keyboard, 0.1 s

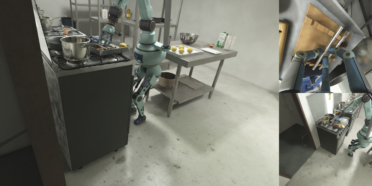R -236 344 1301, -29 91 -29, -66 -41 -64, 20, tips 0 -18 146, 16 9 147, -15 9 147. Base. Camera 1314, 5 49 87, 100 -10 0

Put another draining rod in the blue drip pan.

> x9 thumb 0 3 0 index -3 -2 0 middle 2 -2 0
